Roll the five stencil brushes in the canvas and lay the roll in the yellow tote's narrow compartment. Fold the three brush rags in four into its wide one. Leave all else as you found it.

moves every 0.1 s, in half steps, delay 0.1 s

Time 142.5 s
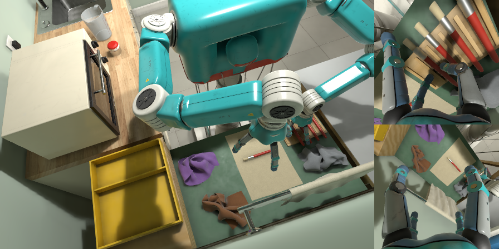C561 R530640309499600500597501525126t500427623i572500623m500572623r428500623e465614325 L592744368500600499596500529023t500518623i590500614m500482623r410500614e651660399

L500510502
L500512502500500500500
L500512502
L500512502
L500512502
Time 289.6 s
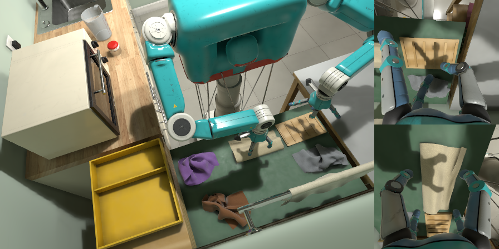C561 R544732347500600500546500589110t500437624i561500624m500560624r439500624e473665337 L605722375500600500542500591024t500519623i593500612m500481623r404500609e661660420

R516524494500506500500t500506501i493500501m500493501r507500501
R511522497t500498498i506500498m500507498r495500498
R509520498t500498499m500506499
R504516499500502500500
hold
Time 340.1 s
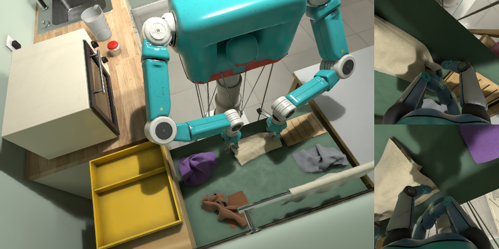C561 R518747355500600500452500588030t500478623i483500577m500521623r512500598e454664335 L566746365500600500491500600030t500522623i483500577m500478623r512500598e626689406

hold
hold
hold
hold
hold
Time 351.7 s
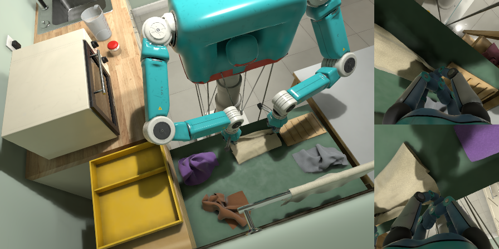C561 R517742355500600500452500588000t500497619i483500577m500509622r512500598e454661333 L567741370500600500491500600000t500501618i483500577m500490623r512500598e629689409

R500486498 L502488507
R499488498t500506496 L500488506t500494495
R499490498t500507496 L500488506
R500490498t500507495 L500490506
R500490498 L501492504
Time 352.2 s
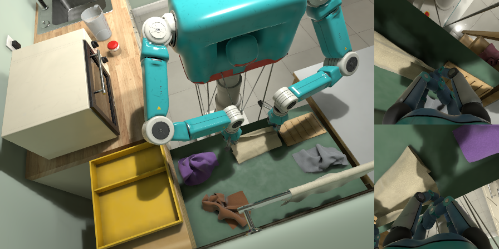C561 R517739354500600500452500588000t500497619i483500577m500509622r512500598e453659332 L568739371500600500491500600000t500501618i483500577m500490623r512500598e630688409

Rt500506495 L501494502t500495497
hold
Rt500507495
hold
Lt500494495
Lt500495496
hold
R500498502 L500498502t500494496
R499500504 L499502504
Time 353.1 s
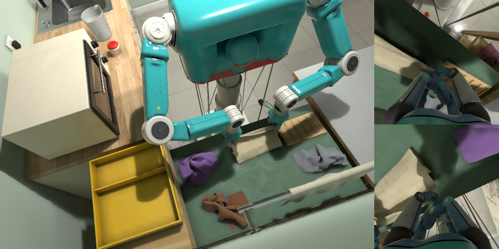C561 R517738354500600500452500588000t500497619i483500577m500509622r512500598e453659332 L568738371500600500491500600000t500501618i483500577m500490623r512500598e630688409

R498504508 L498504508t500494495
R498506508 L498504508
R498508508 L498506508
R498508508 L498508508
R498510510 L498508510
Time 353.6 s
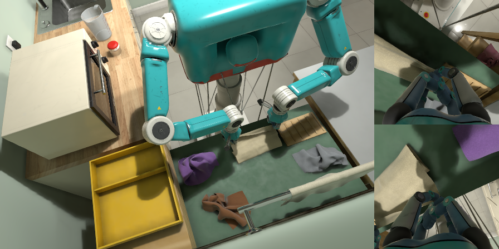C561 R517741356500600500452500588000t500498619i483500577m500509622r512500598e453661333 L567740373500600500491500600000t500501617i483500577m500490622r512500598e630689410

R498510510t500507496 L498510510
R498512508 L498512508
R498512508t500507495 L499512506t500494496
R499512506t500506495 L499512506
R499514506 L499512506t500495497
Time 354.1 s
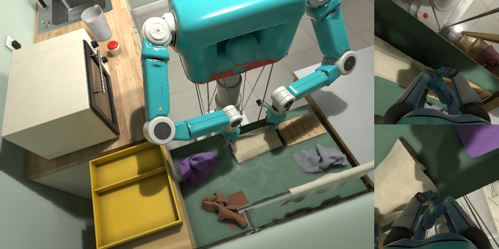C561 R517745357500600500452500588000t500497619i483500577m500509622r512500598e454663334 L567744375500600500491500600000t500501617i483500577m500490622r512500598e630690412

R499514506 L499512506
R499512506t500507495 L499512504
R499510504 L499510504
R499510504 L499510504t500494495
R499508504 L498510501
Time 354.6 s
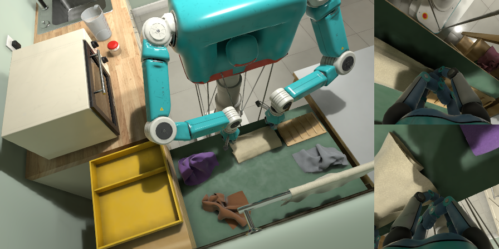C561 R516749359500600500452500588000t500497619i483500577m500509622r512500598e454666336 L567748376500600500491500600000t500501618i483500577m500490622r512500598e629691413

R499508504 L498508501
R500506502 L500506502
R500502502
hold
hold
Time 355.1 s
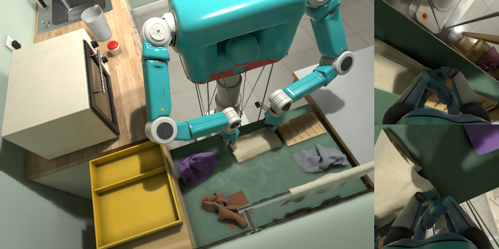C561 R516750359500600500452500588000t500497619i483500577m500509622r512500598e454667336 L566750376500600500491500600000t500501617i483500577m500490622r512500598e628691414

Rt500507495 Lt500499499m500505497
Lt500510502m500494500
hold
Rt500507496 Lt500510502m500493501
L500498500t500510501m500492501
Rt500507495 Lt500510501
Rt500506495 Lt500510501
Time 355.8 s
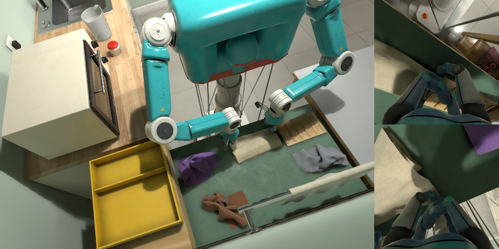C561 R516750359500600500452500588000t500497619i483500577m500509622r512500598e454667336 L566750376500600500491500600018t500514620i483500577m500483623r512500598e628691414

Lt500508500
Lt500504499
Rt500507495 Lt500501498
Lt500499498
hold
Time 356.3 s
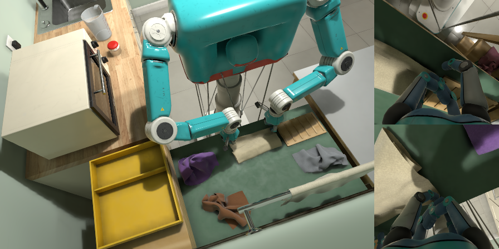C561 R516750359500600500452500588000t500497619i483500577m500509622r512500598e454667336 L566750376500600500491500600028t500522618i483500577m500480623r512500598e628691414

hold
Rm500506501
Rm500506500
Rt500507495m500506500 Lt500501501
Rm500506499
Rt500502498m500507500 Lt500502502
Rm500508501 Lt500502502
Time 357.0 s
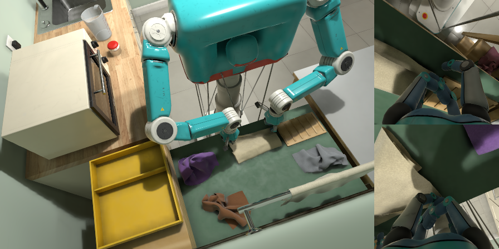C561 R516750359500600500452500588000t500504615i483500577m500516622r512500598e454667336 L566750376500600500491500600029t500522619i483500577m500480623r512500598e628691414

Rm500509501 Lt500502502
Rt500501500m500509501r507500489 Lt500502502
Rm500509501 Lt500502501
Lt500502501
Rt500501498 Lt500502501
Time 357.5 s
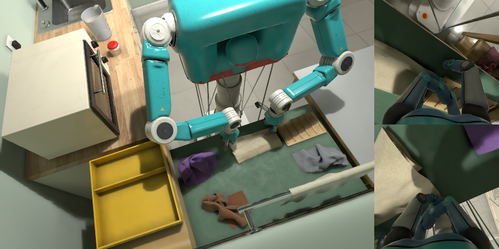C561 R516750359500600500452500588011t500504615i483500577m500528623r512500598e454667336 L566750376500600500491500600032t500525621i483500577m500480623r512500598e628691414

hold
R500498502t500501498 Lt500502501
R498498508t500501498m500501500 L499498504
R497500514 L499496506
R497500514 L498496508
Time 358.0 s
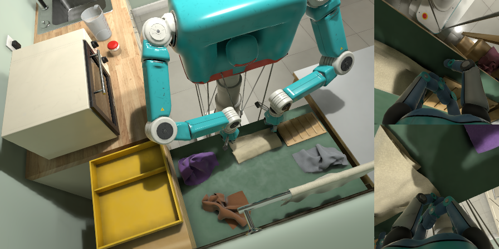C561 R516751360500600500452500588014t500504613i483500577m500531623r512500597e454667337 L566749376500600500491500600035t500528623i483500577m500480623r512500598e628691414

R497500514 L498496508
R497498512 L500496506
R498498510 L500496506500502500500
R499494506500502500500 L500492506500504500500
R499488504500504500500 L501484504500508500500
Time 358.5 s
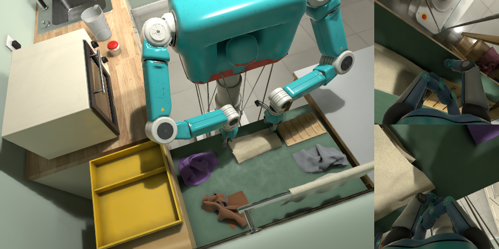C561 R515750363500600500453500588014t500504613i483500577m500531623r512500597e454668337 L566748378500600500493500600035t500528623i483500577m500480623r512500598e629691414

R501472502500506500500t500501500 L505472505500512500500
R506458501500508500500 L511462507500516498500
R508458500500512500500 L513460505500520500500
R510464501500514500500t500501500 L515466504500524500500
R513468499500518502500t500501500 L517472504500530500500
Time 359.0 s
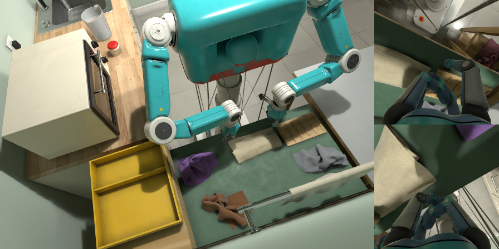C561 R517742363500600500461500592014t500504614i483500577m500531623r512500597e454665335 L569740379500600500509500600035t500528623i483500577m500480623r512500598e634687412

R515472498500522500500t500500501 L519476505500534500500
R517476496500522500500 L521478505500536500500
R518478494500524500500 L523478506500536500500
R521478491500524500500 L526478505502536500500
R522480487500522500500 L528480505502536500500
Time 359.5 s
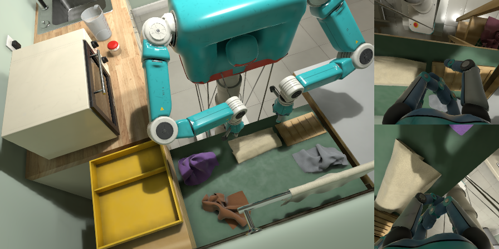C561 R522735361500600500482500598015t500503615i483500577m500531623r512500597e457665335 L576734380500600500543500591035t500528623i483500577m500480623r512500598e642680410

R524480486500522500500 L528484505500534500500
R524482486500522500500 L530484504500532498500e530464495
R527486484500520500500 L530486504500532500500e530462497
R527488484500520500500 L530488504500532500500
R527488484500520500500 L528490503500530500500
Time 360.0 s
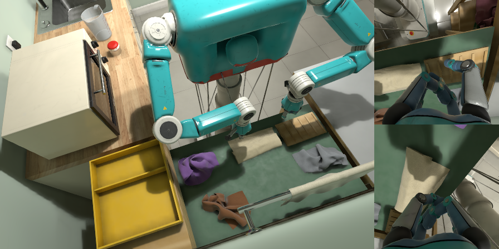C561 R530731356500600500504500600015t500503615i483500577m500531623r512500597e461664335 L585731381500600500571500570035t500528623i483500577m500480623r512500598e650670410

R525490484500518500500 L528490503500526500500
R525492484500516500500 L528492503500524500500
R525492484500514500500 L526494503500524500500
R525492484498514500500 L526494503500524500500
R523494483498514500500 L526494503500522500500
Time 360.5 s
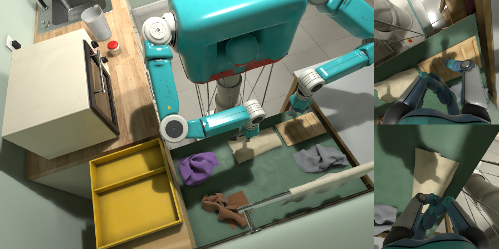C561 R536730352500600500518500598015t500503615i483500577m500531623r512500597e467664336 L592730382500600500585500553035t500528623i483500577m500480623r512500598e656662412

R522496485500514500500 L526496503500520500500
R522498487500512500500 L524496502500518500500
R512498493 L514498502500510500500
R503498497500502500500 L504498501
hold
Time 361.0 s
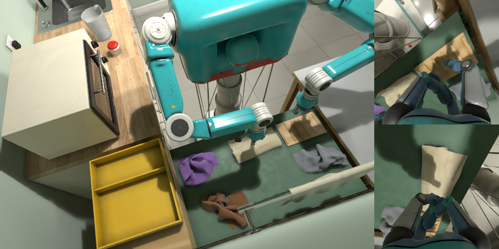C561 R540730349500600500526500597015t500503615i483500577m500531623r512500597e470664336 L596729382500600500591500542035t500528623i483500577m500480623r512500598e659658414

hold
Rt500501499i500500503r506500490
Rt500492505i504500515m500506502r500500503
Rt500472512i525500539m500519503r474500524
Rt500440512i560500551m500533502r443500531
Rt500439505i583500541m500535498r423500519
R500496502t500455498i571500518m500526496r443500506
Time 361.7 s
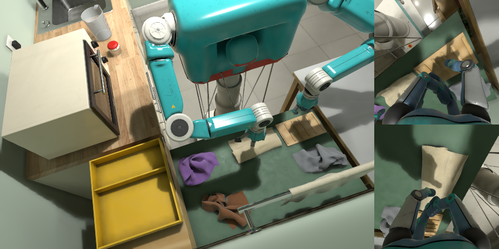C561 R540730349500600500526500597075t500465629i509500619m500553627r480500625e470664336 L596729382500600500590500543035t500528623i483500577m500480623r512500598e659658414

Rt500473494i548500498r460500495
Rt500487496i523500495
hold
R500500500t500503499i500500498m500496500r500500498
R502506499500502500500t500512500i489500499m500488500r510500499
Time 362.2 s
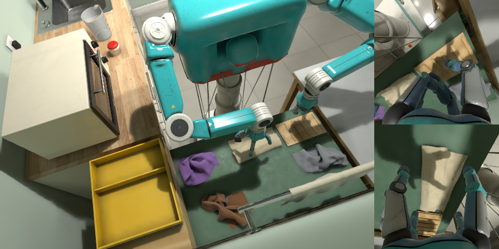C561 R540730349500600500526500597126t500428623i572500624m500572623r429500624e470664336 L596729382500600500590500543035t500528623i483500577m500480623r512500598e659658414

R506512500500504500500m500488500
R509518498500506500500t500504499i492500499m500496499r504500499
R511522499500508500500t500500499m500497500r503500500
R511524497500508500500t500499500m500499500r502500500
R511524497498508500500t500502500
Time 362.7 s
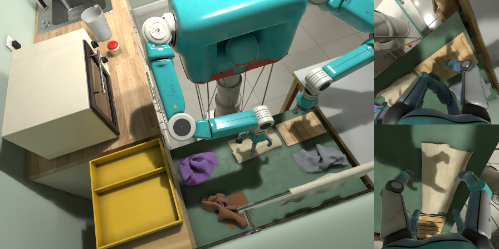C561 R542735348500600500531500595110t500438623i560500623m500561623r438500623e473667339 L596729382500600500590500543035t500528623i483500577m500480623r512500598e659658414

R509524496498506500500t500500501i497500500m500496500r503500500
R509522496500506500500t500505501i491500501m500490501r510500501
R509518498500506498500t500502500i497500500m500497500r503500500
R507514498500506498500i502500500m500502500r498500500
R504508499t500499499
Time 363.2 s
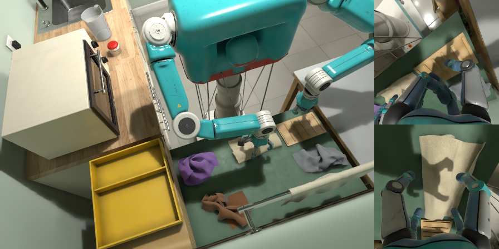C561 R545741347500600500537500593100t500441624i555500623m500555624r445500624e475670341 L596729382500600500590500543035t500528623i483500577m500480623r512500598e659658414

R502500500
Ri502500500m500502500
hold
hold
R500502502
R500508502
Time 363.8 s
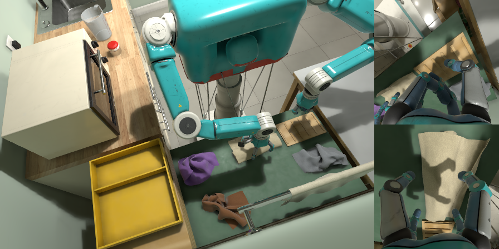C561 R546742346500600500538500593106t500440623i559500623m500559623r440500623e476670342 L596729382500600500590500543035t500528623i483500577m500480623r512500598e659658414

R500514502
R500516500
R500516500
R500516502
R500516502
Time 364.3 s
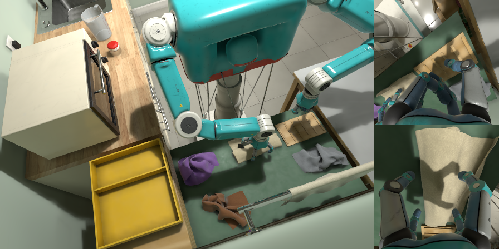C561 R546748347500600500538500593106t500440623i559500623m500559623r440500623e476672343 L596729382500600500590500543035t500528623i483500577m500480623r512500598e659658414

R500516502
R500514502
R500510500
R500504500
hold
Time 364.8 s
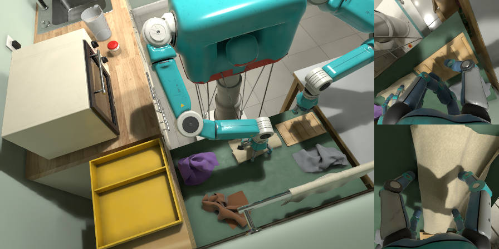C561 R546751347500600500538500593106t500440623i559500623m500559623r440500623e477674345 L596729382500600500590500543035t500528623i483500577m500480623r512500598e659658414

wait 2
Rt500506500i496500500m500497500r504500500
Rm500496500
Ri496500500m500496500r504500500
Ri495500500m500496500r504500500
Rt500501500i495500500m500496500r504500500
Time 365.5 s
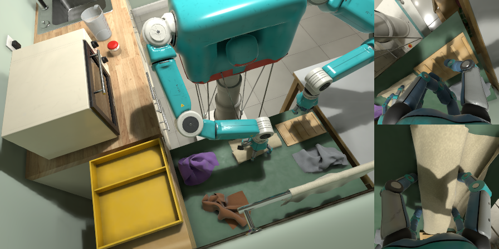C561 R546751347500600500538500593097t500446623i556500623m500556623r444500623e477674345 L596729382500600500590500543035t500528623i483500577m500480623r512500598e659658414

Rt500501500i495500500m500495500r505500500
Rt500502500i495500500m500495500r505500500
Rt500503500i495500500m500495500r505500500
Rt500503500i495500500m500495500r505500500
Rt500503500i495500500m500495500r505500500
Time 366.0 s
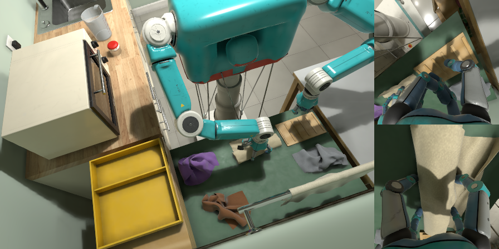C561 R546751346500600500538500593087t500449623i549500623m500550623r451500623e477674345 L596729382500600500590500543035t500528623i483500577m500480623r512500598e659658414

Rt500503500i495500500m500495500r505500500
Rt500503500i495500500m500495500r505500500
Rt500504500i495500500
Rt500504500
Rt500505500
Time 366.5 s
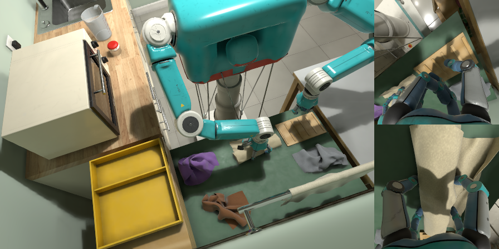C561 R546751346500600500538500593085t500451623i548500623m500549623r451500623e477674345 L596729382500600500590500543035t500528623i483500577m500480623r512500598e659658414

hold
Rt500499500m500499500r500500499
Rt500499500i495500500r499500500
hold
Rr501500500
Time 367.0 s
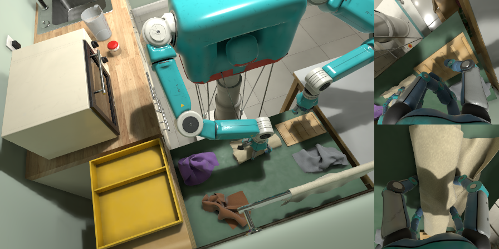C561 R546751346500600500538500593086t500450623i547500623m500549623r450500623e477674345 L596729382500600500590500543035t500528623i483500577m500480623r512500598e659658414

Ri495500500r501500500
Rt500504500m500495500r505500500
Rt500509500i488500499m500488499r512500500
Rt500514499i481500497m500481498r519500498
Rt500514499i480500497m500480498r520500498
Rt500514498i480500497m500480497r520500497
Rt500514498i480500497m500481497r519500497
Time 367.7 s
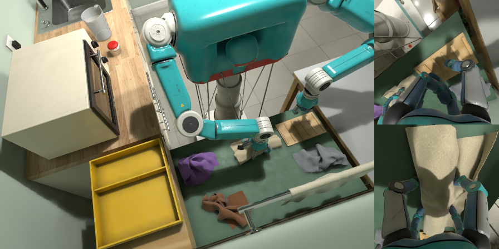C561 R546751347500600500538500593078t500454623i545500623m500545623r454500623e477674345 L596729382500600500590500543035t500528623i483500577m500480623r512500598e659658414

hold
Rt500514498i479500497m500480497r519500497
hold
hold
hold
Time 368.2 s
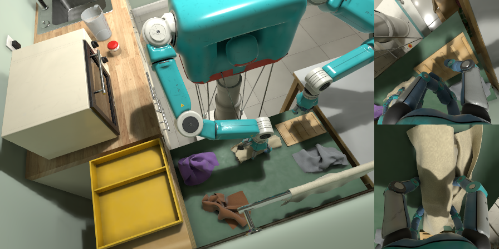C561 R546751347500600501538499593078t500454623i545500623m500545623r454500623e477674345 L596729382500600500590500543035t500528623i483500577m500480623r512500598e659658414

hold
hold
R500502500
hold
hold
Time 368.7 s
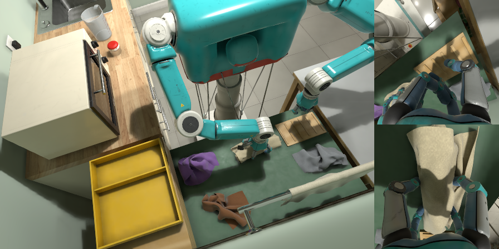C561 R546751346500600501538499593077t500455623i545500623m500545623r454500623e477674345 L596729382500600500590500543035t500528623i483500577m500480623r512500598e659658414

hold
hold
R498502501
hold
hold
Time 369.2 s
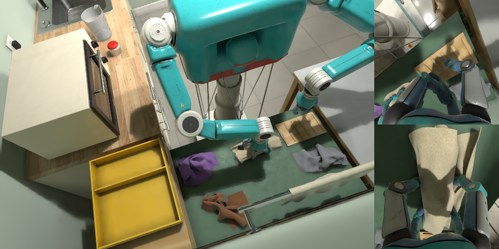C561 R546751347500600501538499593077t500455623i545500623m500545623r454500623e477674345 L596729382500600500590500543035t500528623i483500577m500480623r512500598e659658414

hold
hold
hold
hold
hold
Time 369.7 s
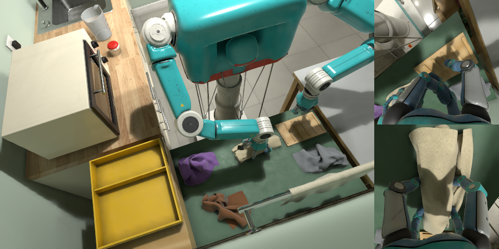C561 R546751347500600501538499593076t500455623i545500623m500544623r454500623e477674345 L596729382500600500590500543035t500528623i483500577m500480623r512500598e659658414

hold
hold
hold
hold
hold
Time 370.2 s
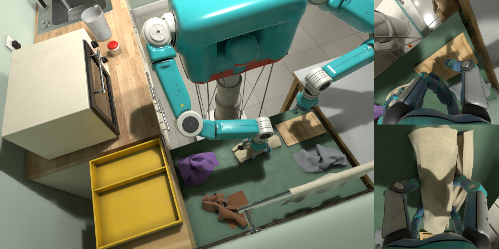C561 R546751347500600501538499593076t500455623i545500623m500544623r454500623e477674345 L596729382500600500590500543035t500528623i483500577m500480623r512500598e659658414

hold
hold
hold
hold
hold
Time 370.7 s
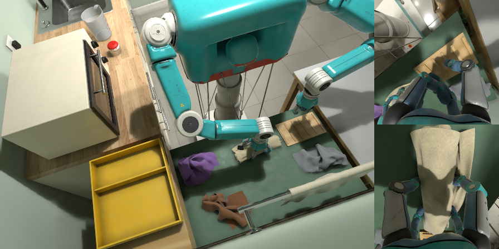C561 R546751347500600501538499593076t500455623i545500623m500544623r454500623e477674345 L596729382500600500590500543035t500528623i483500577m500480623r512500598e659658414

hold
hold
hold
hold
hold
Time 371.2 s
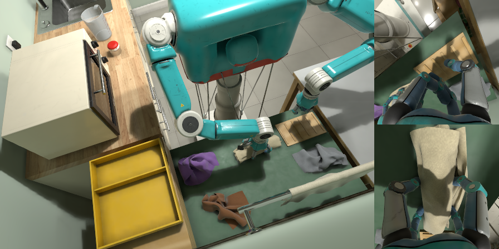C561 R546751347500600501538499593076t500455623i545500623m500544623r454500623e477674345 L596729382500600500590500543035t500528623i483500577m500480623r512500598e659658414

hold
hold
hold
hold
hold
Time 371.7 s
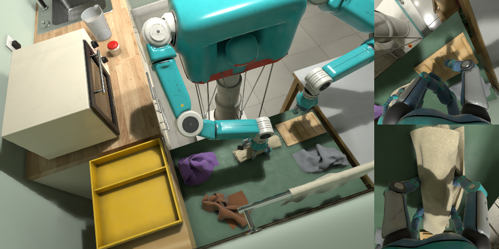C561 R546751347500600501538499593076t500455623i545500623m500544623r454500623e477674345 L596729382500600500590500543035t500528623i483500577m500480623r512500598e659658414

hold
hold
hold
hold
hold
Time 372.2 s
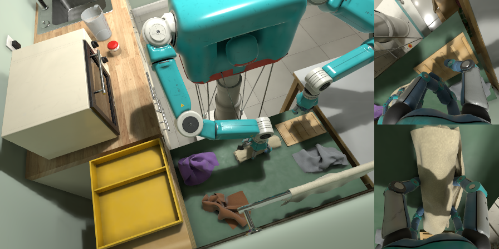C561 R546751347500600501538499593076t500455623i545500623m500544623r454500623e477674345 L596729382500600500590500543035t500528623i483500577m500480623r512500598e659658414

hold
hold
hold
hold
hold
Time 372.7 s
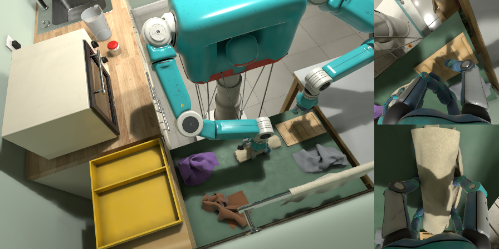C561 R546751347500600501538499593076t500455623i545500623m500544623r454500623e477674345 L596729382500600500590500543035t500528623i483500577m500480623r512500598e659658414

hold
hold
hold
hold
hold
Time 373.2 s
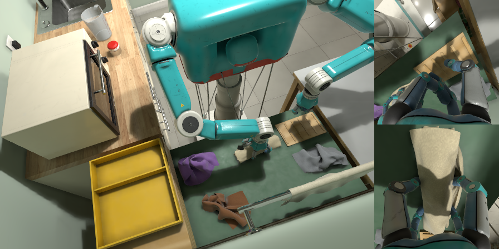C561 R546751347500600501538499593076t500455623i545500623m500544623r454500623e477674345 L596729382500600500590500543035t500528623i483500577m500480623r512500598e659658414

hold
hold
hold
hold
hold
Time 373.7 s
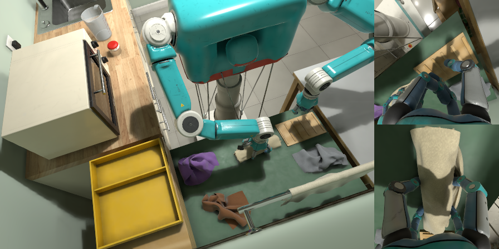C561 R546751347500600501538499593076t500455623i545500623m500544623r454500623e477674345 L596729382500600500590500543035t500528623i483500577m500480623r512500598e659658414

hold
hold
hold
hold
hold
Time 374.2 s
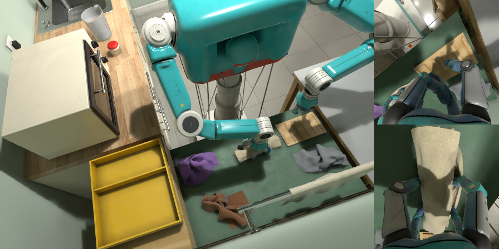C561 R546751347500600501538499593076t500455623i545500623m500544623r454500623e477674345 L596729382500600500590500543035t500528623i483500577m500480623r512500598e659658414

hold
hold
hold
hold
hold
